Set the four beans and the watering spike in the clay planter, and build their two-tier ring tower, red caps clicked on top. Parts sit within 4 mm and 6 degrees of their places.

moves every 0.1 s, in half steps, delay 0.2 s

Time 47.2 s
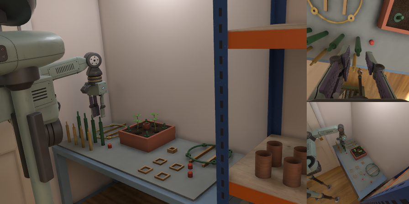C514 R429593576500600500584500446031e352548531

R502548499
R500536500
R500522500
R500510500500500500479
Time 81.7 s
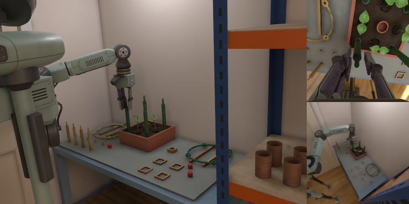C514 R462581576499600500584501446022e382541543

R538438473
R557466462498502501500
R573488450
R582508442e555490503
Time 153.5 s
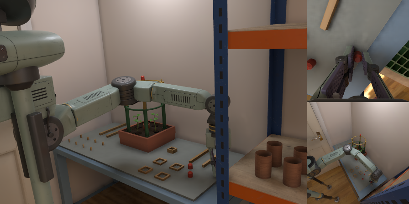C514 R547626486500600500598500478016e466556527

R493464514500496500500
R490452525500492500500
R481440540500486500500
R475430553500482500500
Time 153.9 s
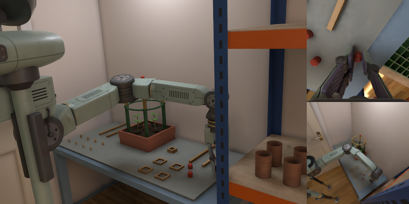C514 R546619489500600500598500481016e464553528

R468428567500480500500
R466430574500476500500
R464432578501474502500
R464432578501474502500
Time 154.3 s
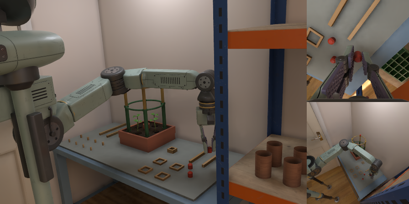C514 R540606500501600500600499493016e457547532

R464434578500474500500
R464436575500476500500
R466434577498476501500
R466434577500474503500
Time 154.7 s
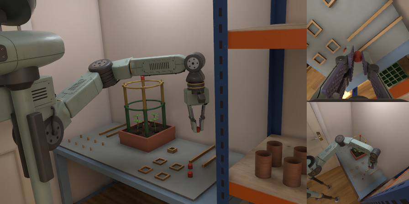C514 R532590518501600500599499514016e443539537

R466436577501474502500
R464432578503474500500
R463432577500476500500
R463434577500476500500
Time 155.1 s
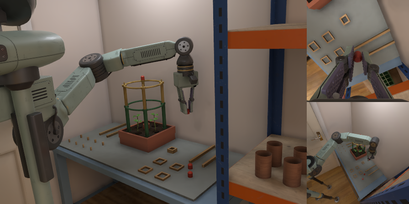C514 R524576535500600500595500532016e435533538

R464434578501474502500
R464434578501474502500
R464436578500474500500
R463442579500474500500
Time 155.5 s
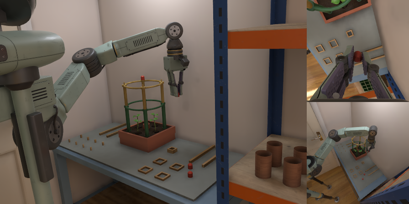C514 R517562551500600500587500549016e431527537

R463452582501474502500
R463464579503474500500
R468478573503476500500
R471490562501480502500
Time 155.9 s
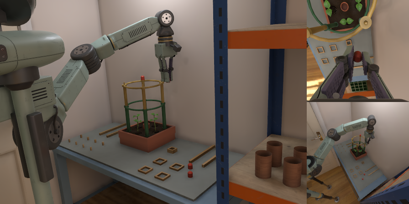C514 R509551568500600499576500565016e431525535

R481498543501486502500
R488502526501492502500
R495502512
R498500504502498499500
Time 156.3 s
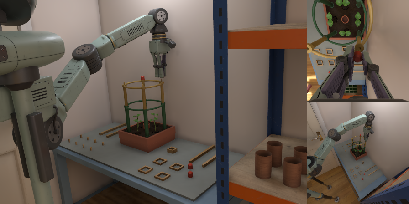C514 R504550577500600500568500573016e433525535

hold
R500500500
hold
hold
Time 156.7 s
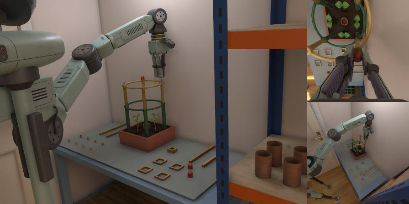C514 R504550578500600500568499574016e432525535

R502500499
hold
R502500499
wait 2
R500502500
R500504500
R500508500
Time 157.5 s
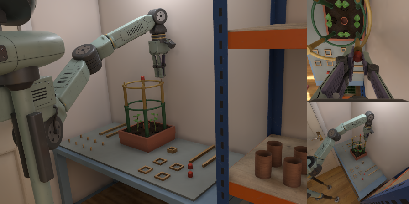C514 R504550578500600500568499574016e432525535

R500510500
R500512500
R500512500
R500512500497500500500
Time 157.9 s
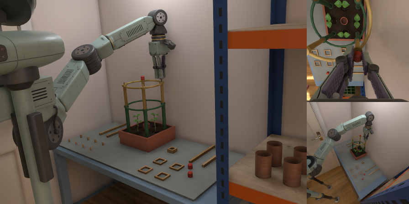C514 R504552578500600500568499574016e431526536

R500510500
R500504500500500500500
R500500500
hold
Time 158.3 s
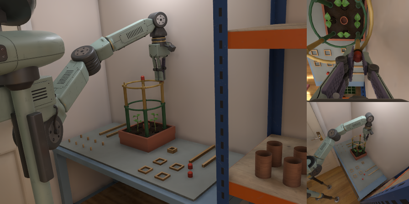C514 R504554578500600499568500573016e431527536

hold
R500506500
R500516500
R500522500
R501530502
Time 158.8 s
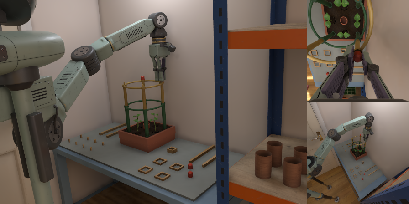C514 R504554578501600500568500573016e430527537

R501532504
hold
R502526506
R502518506
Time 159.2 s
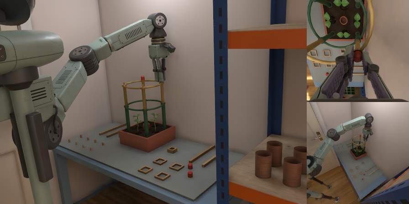C514 R504555577501600501568499574016e429527537

R503510503
R501504502
R501502502
hold
